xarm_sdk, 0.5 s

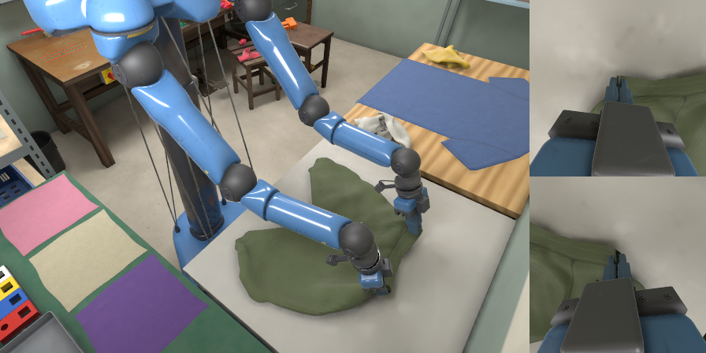R 742 -133 205, 37 20 -91, 48 -88 0, 7. L 744 101 201, 41 -8 -91, -20 -98 0, 6. Base. Camera 769 -619 1047, -44 54 -72, 80 60 -3
right.set_servo_cartesian([741.7, -133.3, 204.7, 179.9, -24.8, 28.5])
right.set_gripper_position(63)
left.set_servo_cartesian([744.0, 100.5, 201.4, 179.9, -24.6, -11.4])
left.set_gripper_position(55)
base.move(0.0, 0.0, 0.0)

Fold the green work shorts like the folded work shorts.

right.set_servo_cartesian([727.8, -137.4, 273.2, 179.3, -35.4, 19.8])
right.set_gripper_position(55)
left.set_servo_cartesian([746.3, 99.2, 271.9, 180.1, -35.4, -12.4])
left.set_gripper_position(0)
